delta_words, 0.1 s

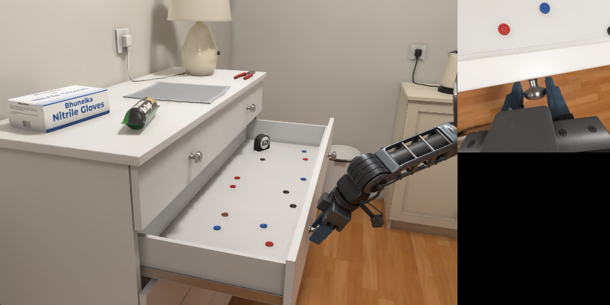R 234 538 911, -35 87 34, 29 -24 92, 38. Camera 1227, 1 34 94, 100 -2 0

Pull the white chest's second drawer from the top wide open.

R left 1 up 2 near 1 tipaway 0 open 9
